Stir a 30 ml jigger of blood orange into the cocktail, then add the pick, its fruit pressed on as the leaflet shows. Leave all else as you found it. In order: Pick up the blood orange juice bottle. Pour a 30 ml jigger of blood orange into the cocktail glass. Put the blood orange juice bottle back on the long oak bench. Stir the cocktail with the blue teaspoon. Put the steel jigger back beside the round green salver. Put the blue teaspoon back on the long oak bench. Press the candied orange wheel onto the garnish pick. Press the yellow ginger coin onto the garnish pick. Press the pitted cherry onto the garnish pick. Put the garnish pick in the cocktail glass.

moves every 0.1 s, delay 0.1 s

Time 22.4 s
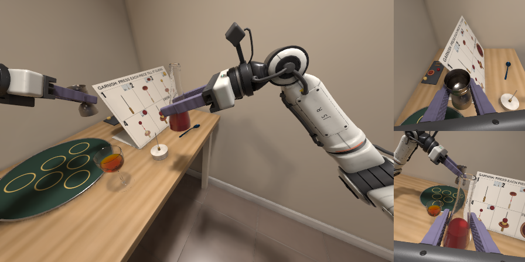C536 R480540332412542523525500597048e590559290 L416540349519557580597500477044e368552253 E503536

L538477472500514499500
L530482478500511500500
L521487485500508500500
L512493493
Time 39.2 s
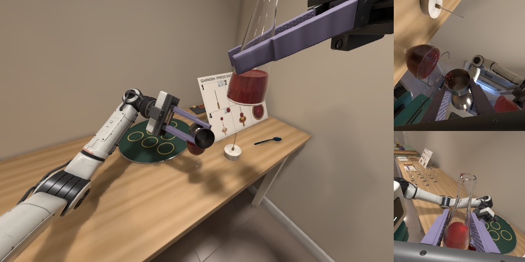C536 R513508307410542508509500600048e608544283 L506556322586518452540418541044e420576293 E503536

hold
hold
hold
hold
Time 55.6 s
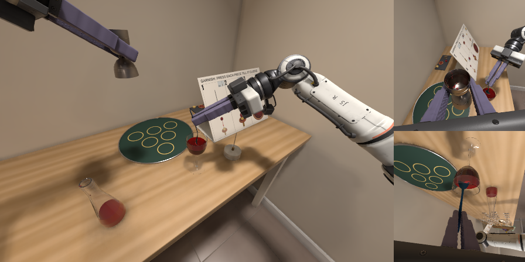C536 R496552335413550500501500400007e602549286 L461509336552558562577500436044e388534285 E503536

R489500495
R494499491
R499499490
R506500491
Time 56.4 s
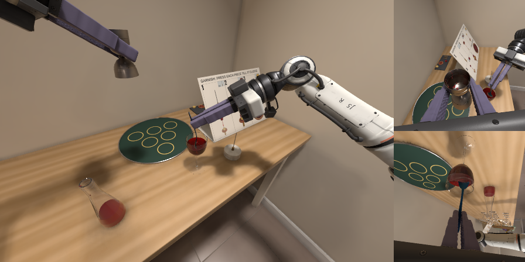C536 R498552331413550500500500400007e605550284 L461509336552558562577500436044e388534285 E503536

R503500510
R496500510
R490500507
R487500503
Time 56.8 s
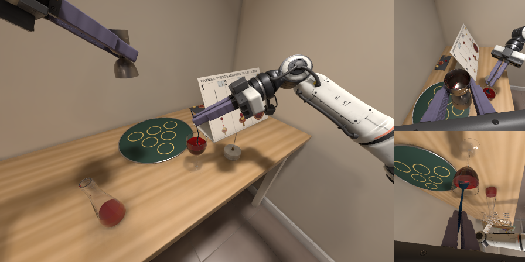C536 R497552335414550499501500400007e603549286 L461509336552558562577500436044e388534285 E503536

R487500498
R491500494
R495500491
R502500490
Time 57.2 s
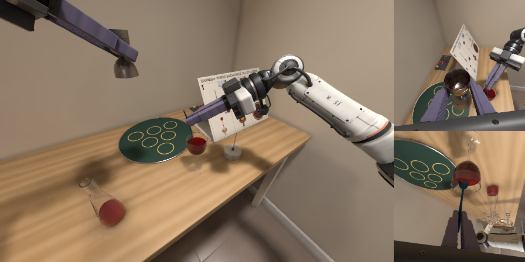C536 R492552333414550500500500400007e601549287 L461509336552558562577500436044e388534285 E503536

R508500491
R512500495
R513500500
R511500506
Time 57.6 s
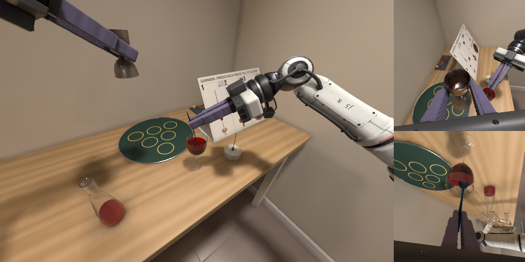C536 R497552331413550500500500400007e605549284 L462509336552558562577500436044e388534285 E503536

R507500509
R500500510
R494500509
R489500505
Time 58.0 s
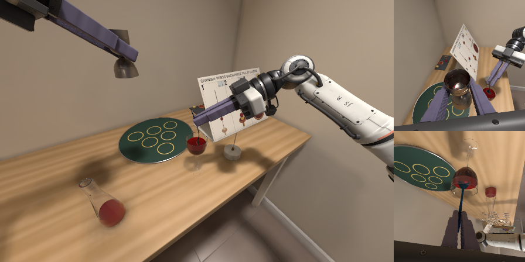C536 R497552334413550500500500400007e603549285 L461509336552558562577500436044e388534285 E503536

R487500501
R488500496
R492500492
R498499490
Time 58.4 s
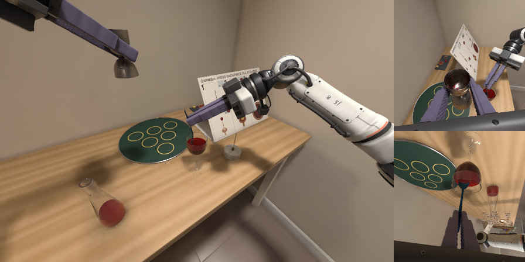C536 R493552333414550500500500400007e601549287 L461509336552558562577500436044e388534285 E503536

R504500490
R510500493
R513500498
R513500503
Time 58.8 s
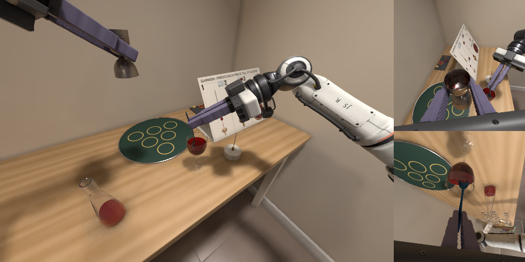C536 R496552330413550500500500400007e605549284 L462509336552558562577500436044e388534285 E503536

R510500507
R503500509
R497500510
R491500508
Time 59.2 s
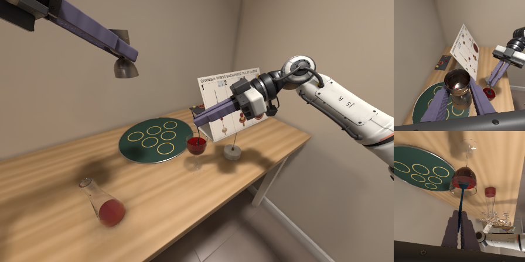C536 R498552334413550500500500400007e604549285 L461509336552558562577500436044e388534285 E503536

R488500504
R487500499
R490499494
R495499491
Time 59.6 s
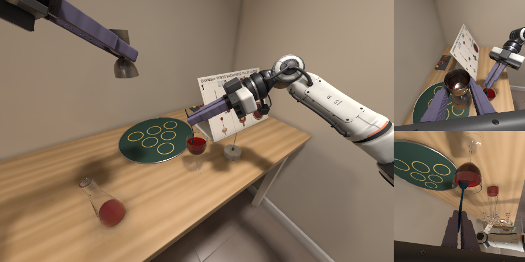C536 R493552334414550500500500400007e601549287 L461509336552558562577500436044e388534285 E503536

R500500490
R507501492
R512500494
R513500499
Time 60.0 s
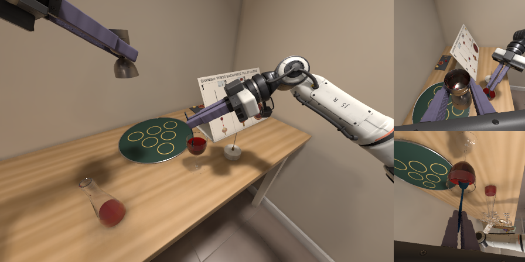C536 R495552330413550500500500400007e605549284 L462509336552558562577500436044e388534285 E503536

R512500504
R507500508
R501500510
R494500510
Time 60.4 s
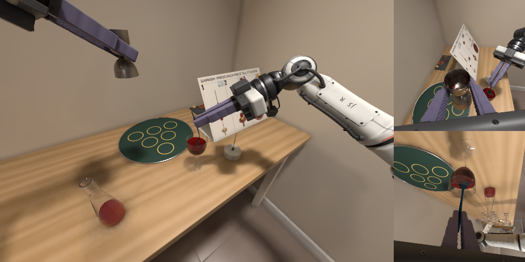C536 R498552333413550500500500400007e605549284 L461509336552558562577500436044e388534285 E503536

R491500507
R493500503
hold
hold
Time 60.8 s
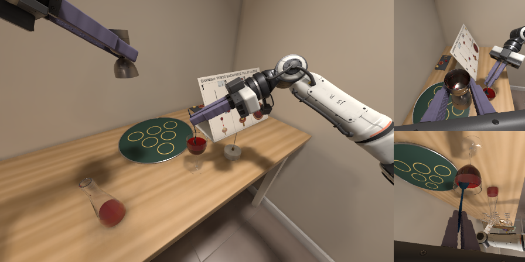C536 R496552335414550500500500400007e602549286 L461509336552558562577500436044e388534285 E503536

hold
hold
hold
hold
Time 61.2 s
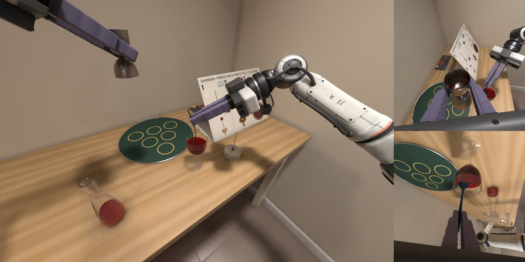C536 R496552335413550500500500400007e602549286 L461509336552558562577500436044e388534285 E503536

hold
R495500499
R490500496
R490499492
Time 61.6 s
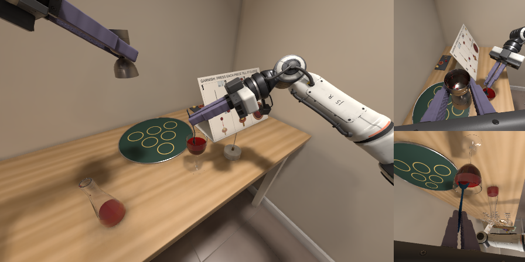C536 R494552334413550500500500400007e601549287 L461509336552558562577500436044e388534285 E503536

R496499490
R504500490
R509501492
R512500497
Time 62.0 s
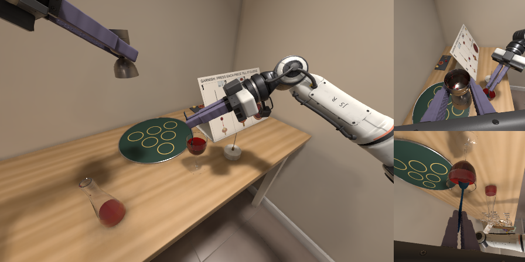C536 R494552330413550500500500400007e604549285 L462509336552558562577500436044e388534285 E503536

R513500502
R510500507
R505500509
R498499510
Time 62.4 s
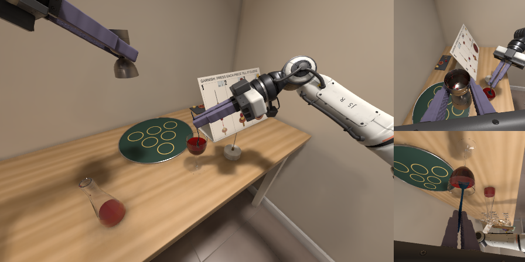C536 R498552333413550500500500400007e605549284 L461509336552558562577500436044e388534285 E503536

R493500508
R489500504
R488499501
R493496498
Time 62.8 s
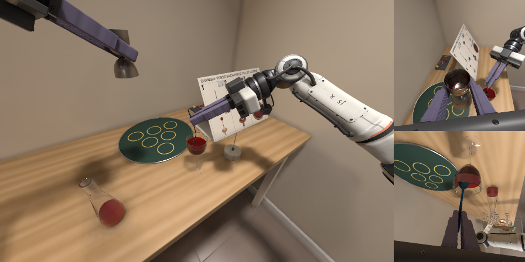C536 R494552335414550500500500400007e601548287 L461509336552558562577500436044e388534285 E503536

R500492497
R504485496
R504479496
R503475497
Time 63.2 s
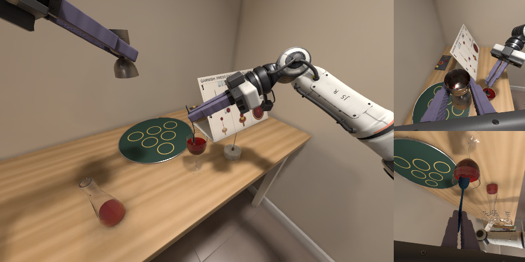C536 R495546333413550500500500400007e602545287 L462509336552558562577500436044e388534285 E503536

R502474498
R501477499
R500481499
R499489500
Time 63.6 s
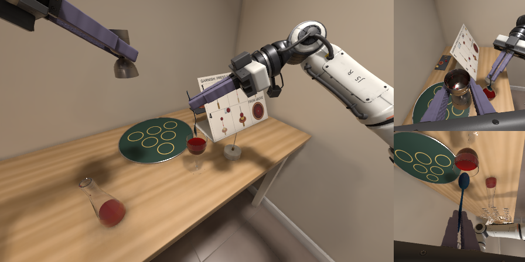C536 R496536333414550500500500400007e601540288 L461509336552558562577500436044e388534285 E503536

hold
R500500500
hold
R501499500
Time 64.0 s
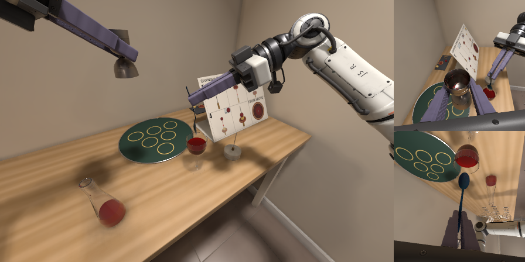C536 R495535333413550500500500400007e600539288 L461509336552558562577500436044e388534285 E503536

R506496503501500497500
R513494507502500494500
R525502515503499488500
R536513522504499482500
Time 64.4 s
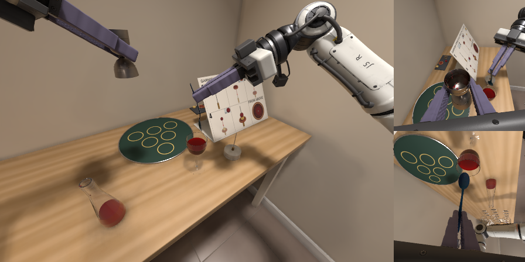C536 R502534336419558501501503400007e599534288 L461509336552558562577500436044e388534285 E503536

R543518525505499479500
R546519526506499478500
R547521526506499477500
R547524525505499477500
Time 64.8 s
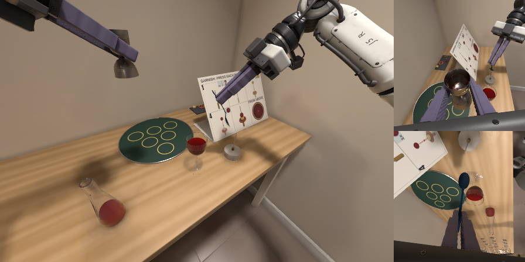C536 R521542347441580505505510401007e596525289 L461509336552558562577500436044e388534285 E503536

R546527523504499477500
R545530522504498477500
R544533519503498477500
R542535517503498477500
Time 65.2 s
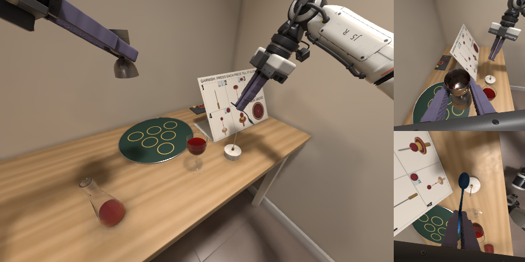C536 R541555357470595508511512401007e592522290 L461509336552558562577500436044e388534285 E503536

R540537515502497478500
R539538514501497479500
R538540513501497480500
R536540511500496480500
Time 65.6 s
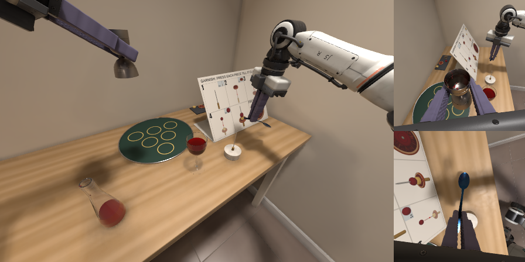C536 R558572363501600509519509402007e590524292 L461509336552558562577500436044e388534285 E503536

R535539510500496480500
R535539510500497480500
R531538509501498482500
R525536508500498486500
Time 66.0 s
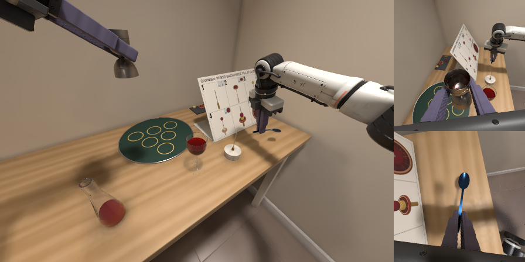C536 R573589367529595509525501403007e587530294 L461509336552558562577500436044e388534285 E503536

R514533505500498492500
R506529502500499496500
R502522500
R500514500
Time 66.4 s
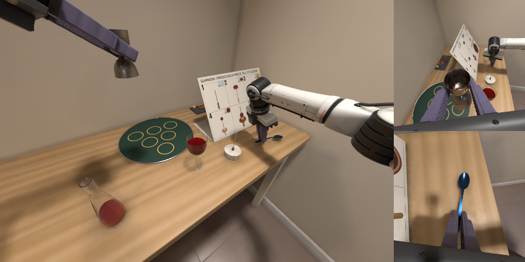C536 R577602368537593509527499404007e586536295 L461509336552558562577500436044e388534285 E503536

hold
R500501500501500500527
hold
hold
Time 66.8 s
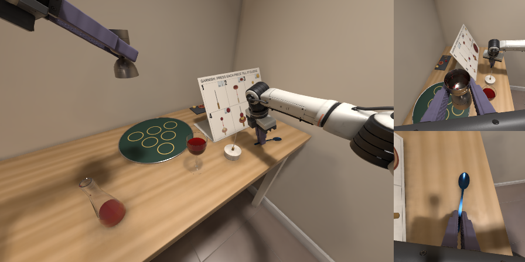C536 R577603368537592510527500404007e586537295 L462509336552558562577500436044e388534285 E503536

hold
hold
R500501500
R500501500
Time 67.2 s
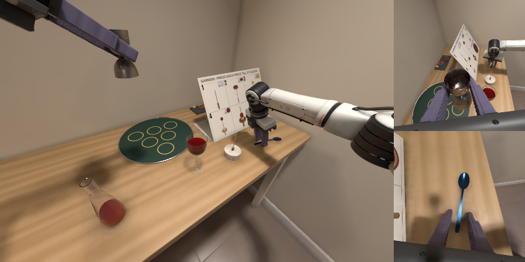C536 R577603368537592510527500404034e587537295 L461509336552558562577500436044e388534285 E503536

hold
hold
R496491499
R493480497499499500500
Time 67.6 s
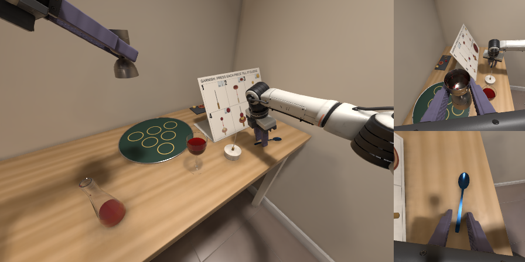C536 R576602368537592510527500404034e586536295 L461509336552558562577500436044e388534285 E503536

R492469491500495500500
R495464484500489500500
R502465477500482500500
R507469472500477500500
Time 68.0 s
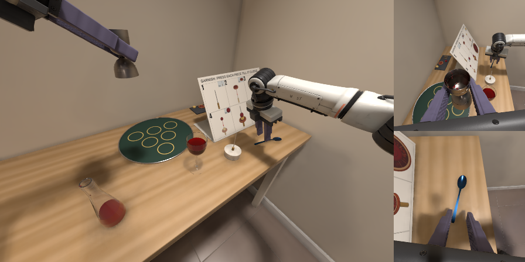C536 R574587362535592516542500409034e595529290 L462509336552558562577500436044e388534285 E503536

R509470469500474500500
R509470468500474500500
R508471468500474500500
R508472469500474499500
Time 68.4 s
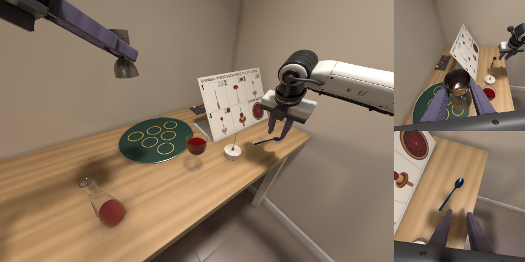C536 R578574348526592530574501432034e613524276 L462509336552558562577500436044e388534285 E503536

R508471469500474499500
R508471469499475500500
R507474471499477500500
R506478475500480499500
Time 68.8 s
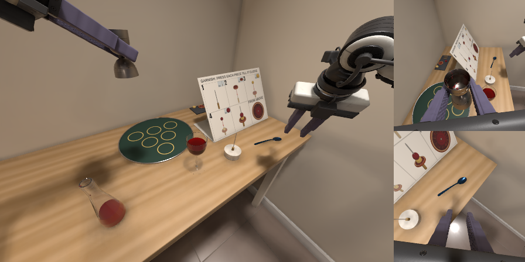C536 R581562335514591538593501464034e625523262 L461509336552558562577500436044e388534285 E503536

R505484481500485499500
R503490488499490500500
R501495494499495500500
hold
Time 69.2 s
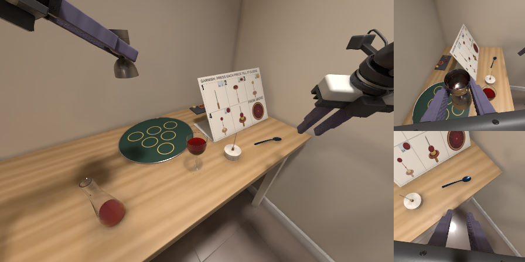C536 R582557329508591540598500480034e628524255 L461509336552558562577500436044e388534285 E503536

hold
hold
B500500498
B500500492
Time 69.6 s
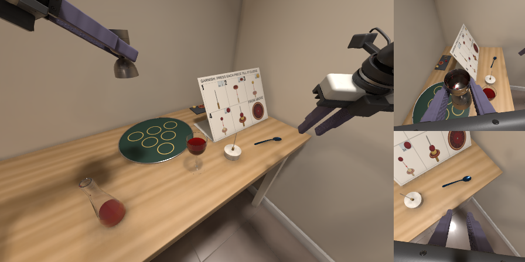C536 R582557329508591540598500480034e628524255 L461509336552558562577500436044e388534285 E503536

B500500483
B500500473
R501500500 B500500464
L501500500 B500500456
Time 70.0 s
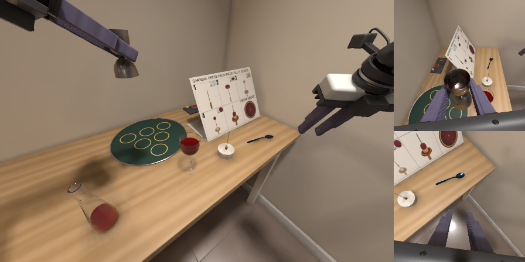C536 R583557329509591540598500480034e628524255 L462509336552558562577500436044e388534285 E503536

R501500499 B500500449
B500500442
L501499500 B500500436
R501500500 B500500431
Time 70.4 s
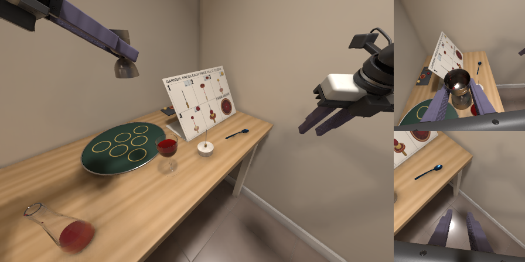C536 R583557329508591540598500480034e628524255 L462509336552558562577500436044e389534285 E503536

B500500426
L500500500 B500500423
B500500421
B500500419
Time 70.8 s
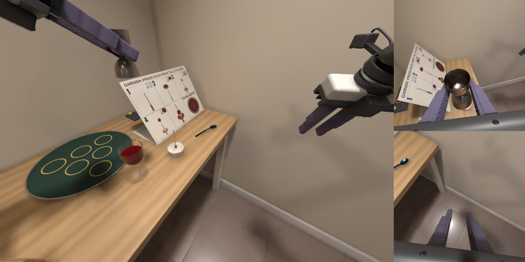C536 R583557329508591540598500480034e629524255 L462509337552559562577500436044e389534285 E503536

B500500419
B500500420
B500500422
B500500425
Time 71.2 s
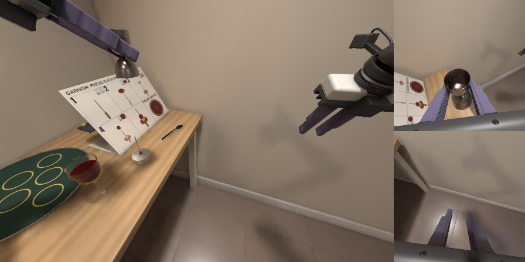C536 R583557329508591540598500480034e629524255 L462509337552559562577500436044e389534285 E503536

B500500429
B500500433
B500500439
B500500446
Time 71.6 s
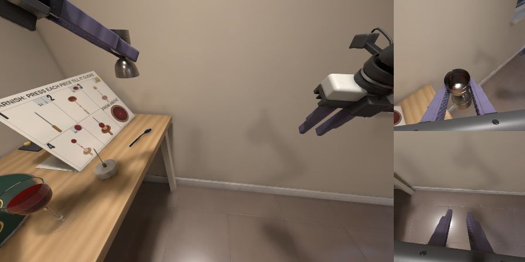C536 R583557329508591540598500480034e628524255 L462509337552559562577500436044e389534285 E503536

B500500454
R499500500 B500500462
B500500470
L499500500 B500500479
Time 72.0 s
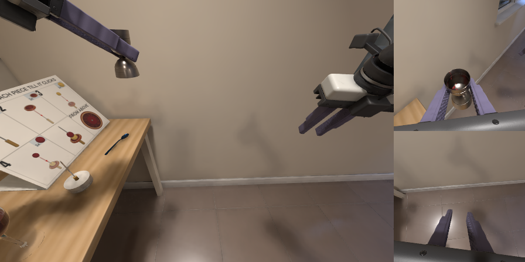C536 R583557329508591540598500480034e628524255 L462509337552559562577500436044e389534285 E503536

R499500501 B500500488
L498500499 B502500498
B511500511
B525501527
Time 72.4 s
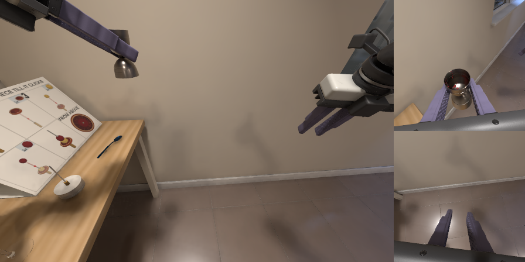C536 R583557329508591540598500480034e628524256 L461509336552558563577500436044e388534286 E503536

R499501502 L499501503 B540501541
R498501503 B551502552
L499501501 B557503559
B558503561
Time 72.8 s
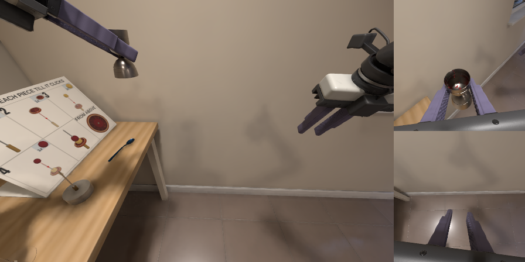C536 R582557329508591540598500480034e628524256 L461509336552558562577500436044e388534285 E503536

B555503558
B549503551
L500499499 B539502541
B526501527
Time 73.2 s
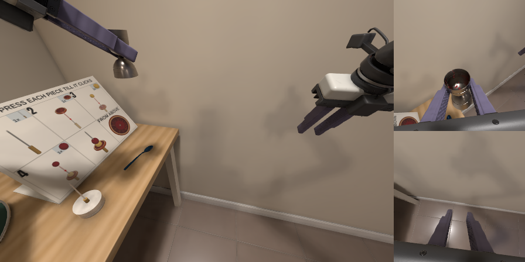C536 R582557329509592539598500480034e628524255 L461510336552559562577500436044e388534284 E503537

R501499498 L501498498 B511500512
R502499497 L502498498
hold
hold
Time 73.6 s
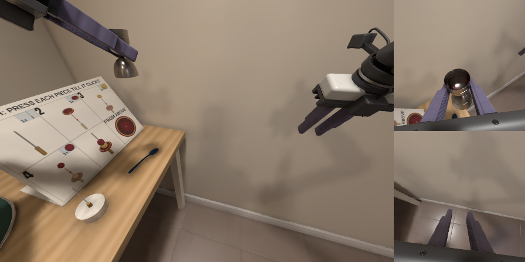C536 R583557329509591540598500480034e628524256 L461509336552558562577500436044e388534285 E503536

hold
hold
hold
E506500
